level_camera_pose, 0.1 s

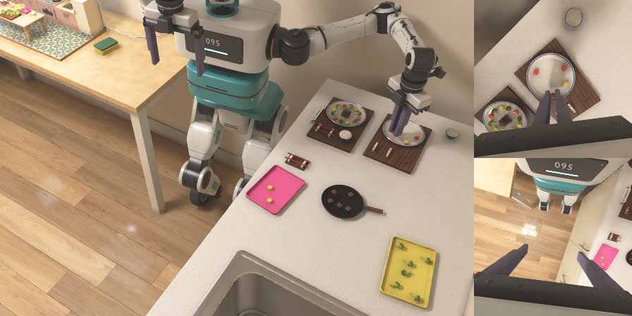R -164 713 1015, 0 100 0, 92 0 -40, 128. L 487 945 1002, 0 100 0, 46 0 -89, 13. Base. Camera 991, 0 73 68, 100 0 0
R459678504500600500592500460128 L622736500500600500546500411013 B500500500

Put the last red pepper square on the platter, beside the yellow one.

L622737500500600500546500411011
